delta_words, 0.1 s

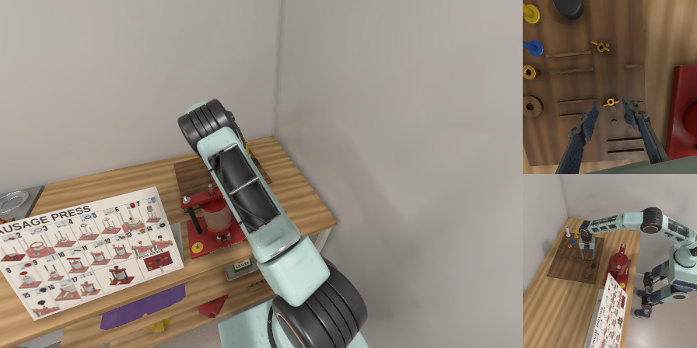R -199 645 636, 0 100 0, 57 0 -82, 56. Base. Camera 709, 0 70 71, 100 0 0

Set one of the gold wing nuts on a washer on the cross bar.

R right 1 down 14 near 2 ccw 1 B500500500
